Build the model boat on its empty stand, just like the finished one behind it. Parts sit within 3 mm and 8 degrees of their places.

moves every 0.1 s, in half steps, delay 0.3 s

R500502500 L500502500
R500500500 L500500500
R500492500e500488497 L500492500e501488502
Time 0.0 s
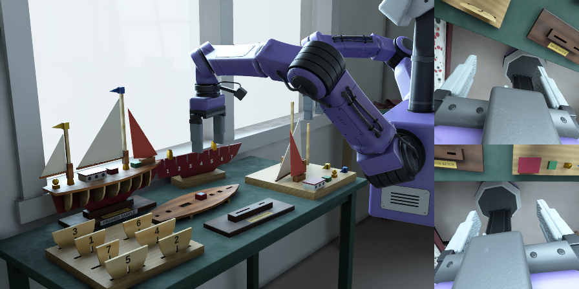C514 R576576645500600500550500586094e653531677 L493579561500600500551500586094e549525498

R500480500e500476497 L500480500e501476502
R500468500e500462497 L500468500e501462502
R502456499e500452497 L502456499e503452500
R502446499e501444494 L502446499e504446502
R500440500e501442494 L500440500e504444502
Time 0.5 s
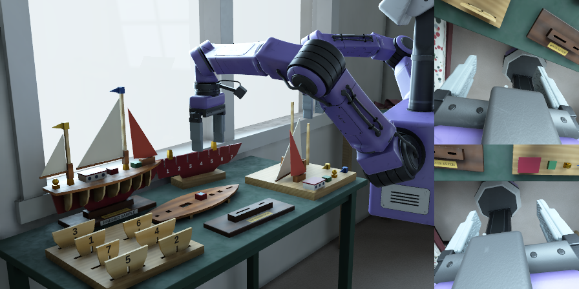C514 R576575645500600500550500586094e653529677 L493578561500600500551500586094e549524498

R500440500e501442494 L500440500e502444503
R500446500e500442497 L500446500e502444503
R500448500e500442497 L500448500e501444502
R500450500e500442497 L500450500e501444502
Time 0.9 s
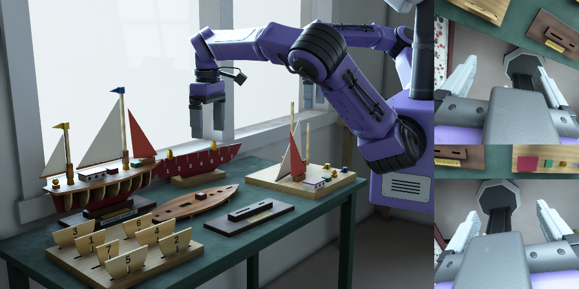C514 R576566645500600500550500586094e653521676 L493569561500600500551500586094e549516498

R500448500e500442497 L500448500e503444500
R500450500e500444497 L502450499e503444500
R500448500e500444497 L502448499e503444500
R500450500e500446500 L502450499e501446502
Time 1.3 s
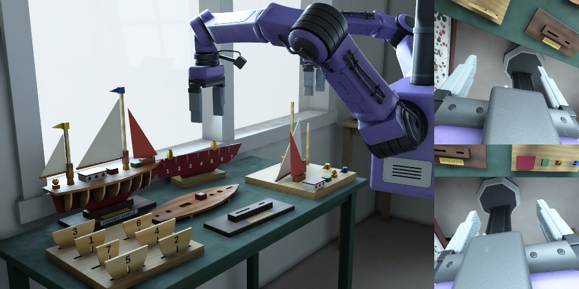C514 R576556645500600500550500586094e653512676 L493559561500600500551500586094e549507498

R502450499e500444497 L500448500e501446502
R502452499e502446499 L500452500e501446502
R500450500e500446497 L500452500e501446502
R500450500e500446497 L500452500e501446502
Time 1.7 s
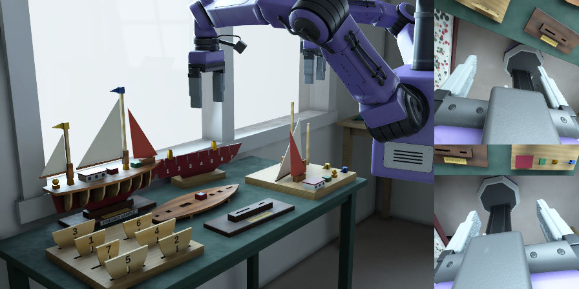C514 R576548645500600500550500586094e653503676 L493551561500600500551500586094e549498498

R500450500e500446497 L500450500e501446502
R500452500e500446497 L500450500e501446502
R500452500e500446497 L500450500e501446502
R500452500e500446500 L500452500e501446502
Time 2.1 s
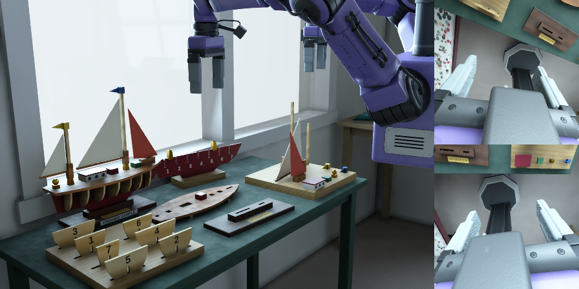C514 R576539645500600500550500586094e653494676 L493542561500600500551500586094e549489498

R500450500e502444499 L500450500e501444502
R500450500e500444500 L500452500e500444500
R500454500e500446500 L502454499e499446498
R500464500e500452503 L502464499e499452498
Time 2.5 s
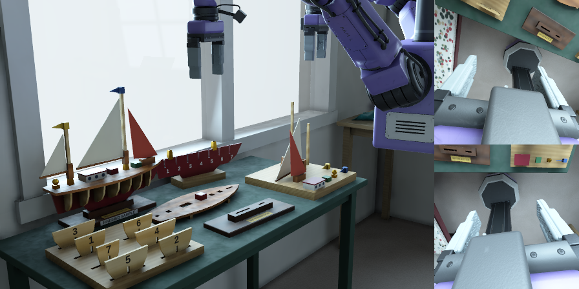C514 R576529645500600500550500586094e653485676 L493532561500600500551500586094e549480498

R500476500e501466502 L500476500e499464498
hold
hold
hold
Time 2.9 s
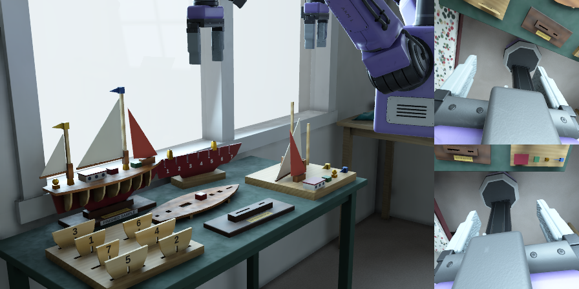C514 R576521645500600500550500586094e653476676 L493524561500600500551500586094e549471498

hold
hold
B500500501
B500500509
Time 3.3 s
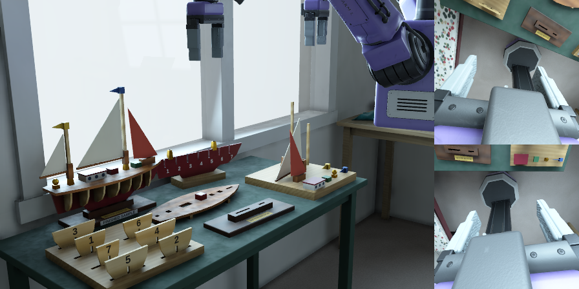C514 R575520645500600500550500586094e653474677 L493523561500600500551500586094e548469497

B500500523
R499502498 L501502497 B500500540
B500500553
L499502491 B500500564
R499502494 B500500571
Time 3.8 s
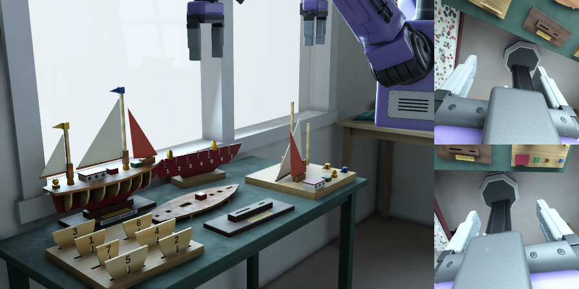C514 R574520644500600500549500587094e650474677 L494523559500600500549500587094e550469495

B500500575
B500500575
B500500572
B500500565
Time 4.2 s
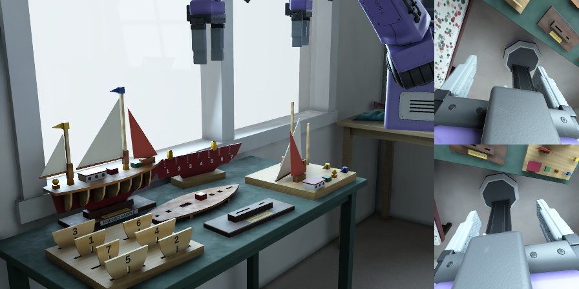C514 R562520632500600500535500594094e629474677 L495523535500600500535500594094e563469480

B500500555
R500502502 B500500542
R501502504 L501502504 B500500527
B501500512
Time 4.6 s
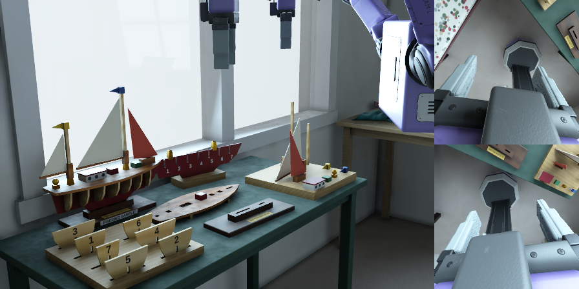C514 R547520612500600500512500599094e606474672 L505523502500600500512500599094e581469466

R501502506 L499502506 B508500502
B521500499
B536500499
B549500500
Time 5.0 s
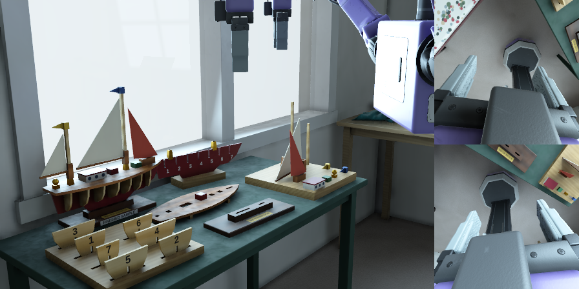C514 R543520603500600500503500600094e596474669 L511523490500600500503500600094e590469461

B558500500
B562500500
B560500500
B554500500
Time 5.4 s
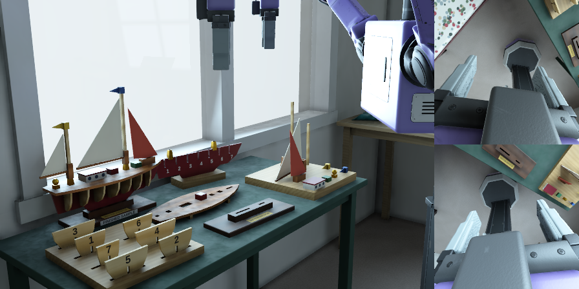C514 R532519604499600500503500600094e583474669 L499522492499600500504500600094e576469462

B544500500
B530500500
B514500500
B503500492
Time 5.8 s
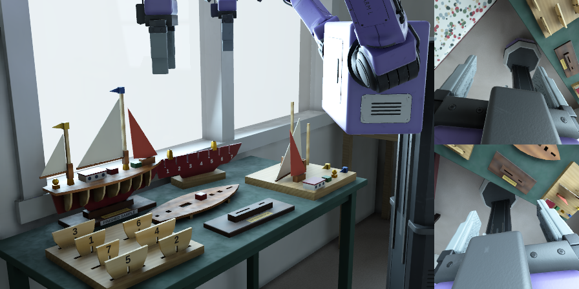C514 R507520605500600500503500600094e559474670 L475523492500600500504500600094e552469463

B499500475
R510498503 L508496503 B499500458
L499500508 B500500451
R494506509 L492504510 B501500459
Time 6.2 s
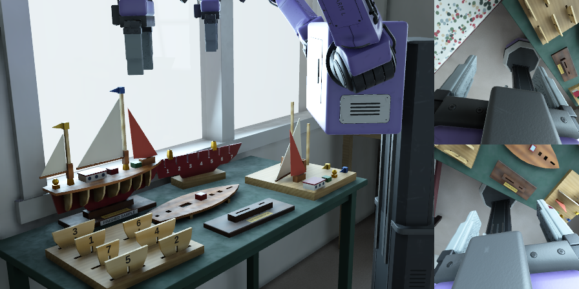C514 R497520606501600500504500600094e551474671 L464523493501600500504500600094e543469463

B501500476
R501502496 L501504496
L505502488
hold
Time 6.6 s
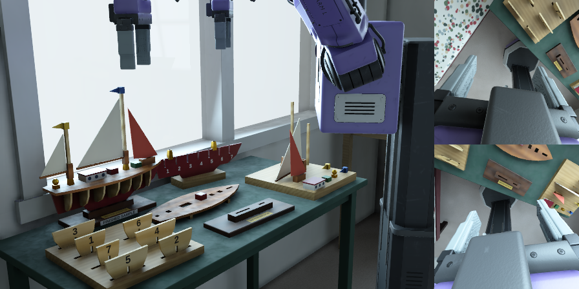C514 R504520618500600500516500599094e565474675 L458522510500600500516500599094e532469471

R499502498
hold
hold
hold
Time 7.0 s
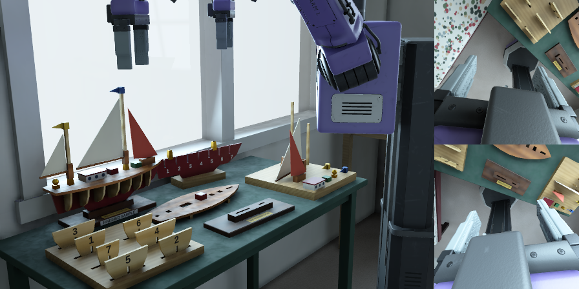C514 R505519618500600500517500598094e566474676 L457522511500600500517500598094e530469471

hold
R498520515500494500460
R492542539500490500460
R485570570500484500460
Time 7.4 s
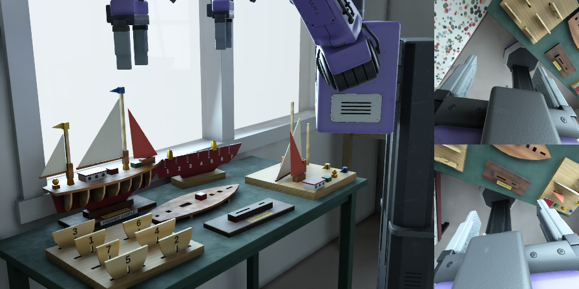C514 R504520619500600500517500599094e566474676 L457523512500600500517500598094e531469471

R482586589500478500474
R480596598500476500500e511576557
R482596598500474500500e514580554
R482596596502476499500e516578547
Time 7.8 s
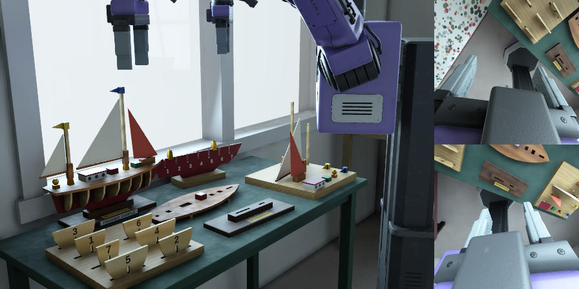C514 R504525624500600500512500599050e566478679 L457523511500600500517500598094e531469471

R480598596502474499500
R480598598502474501500
R478598599501474502500
R480598598501476502500
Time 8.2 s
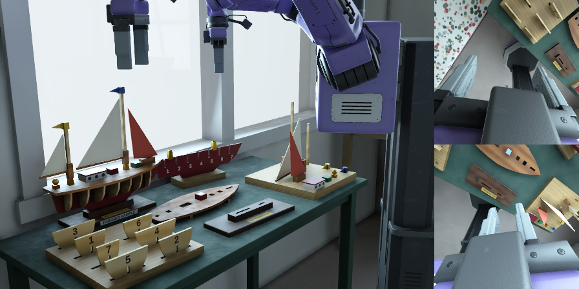C514 R500541640500600499498501600030e569492689 L457522512500600500517500598094e531469471

R480598598500476500500
R480598598502474499500
R478596599502474501500
R478596599502474501500
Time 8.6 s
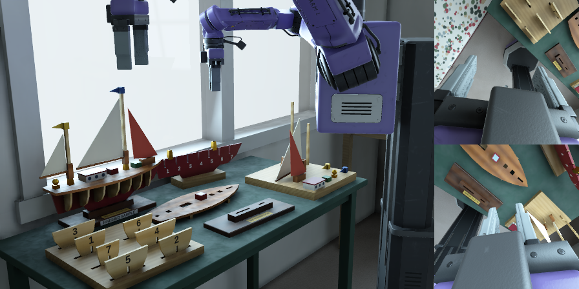C514 R497557657500600499483501599030e572503694 L457522511500600500517500598094e531469471

R478598599501476502500
R478598599501476502500e490530503
R478598599501474502500e482532501
R478596599501474502500
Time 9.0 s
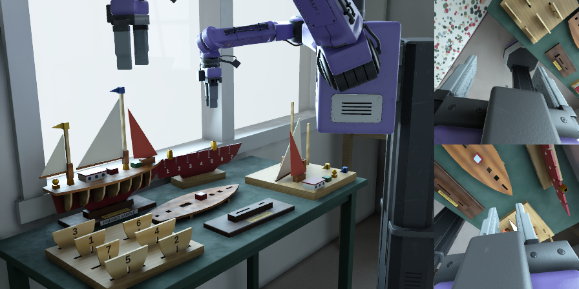C514 R493573673500600500468500595030e573510696 L457523511500600500517500598094e531469471

R478596599502474501500
R476596597502476501500
R477592593502476501500
R479578580501480502500
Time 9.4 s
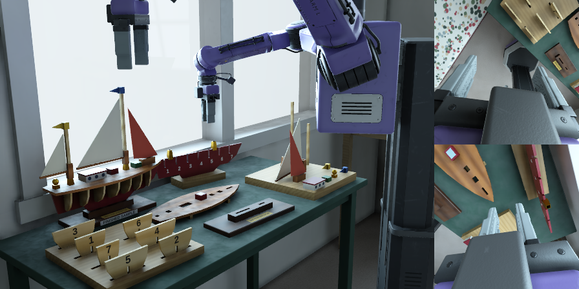C514 R490587688501600500456501590030e571515696 L457522511500600500517500598094e531469471

R483560562501484502500
R489536536501490502500
R492516517
hold
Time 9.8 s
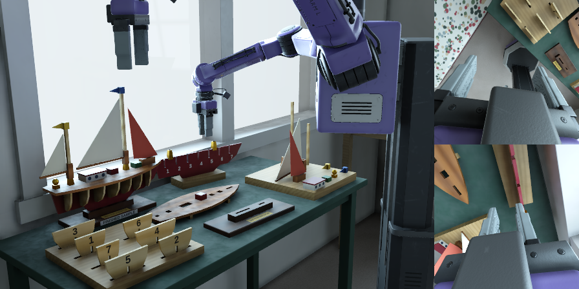C514 R487603704501600500444501583030e564520694 L457522511500600500517500598094e531469471

R498502501501500502500
hold
hold
hold
